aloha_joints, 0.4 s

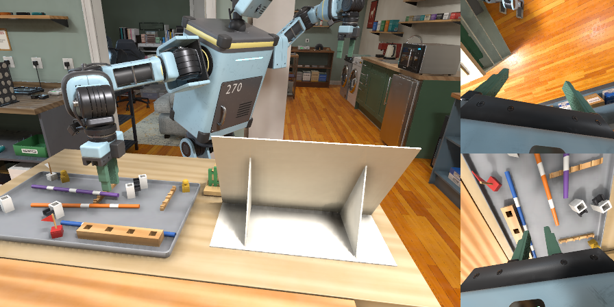R joints 128 108 -108 93 84 -92 -49, 258 -682 975, 0 1 -100, -57 82 0, 28. L joints 19 119 18 109 124 -97 25, 347 430 1230, 0 0 -100, 0 100 0, 110. Torso joints 472. Base. Camera 918 -953 1339, -62 68 -40, 73 68 1
[0.336, 2.082, 0.316, 1.899, 2.170, -1.693, 0.444, 1.00, 2.236, 1.892, -1.884, 1.618, 1.468, -1.604, -0.861, 0.26, 0.472, 0.000, 0.000, 0.000]

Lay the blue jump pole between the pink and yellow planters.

[0.325, 2.076, 0.323, 1.900, 2.164, -1.695, 0.447, 1.00, 2.250, 1.871, -2.029, 1.326, 1.487, -1.450, -1.119, 0.26, 0.473, 0.000, 0.000, 0.000]
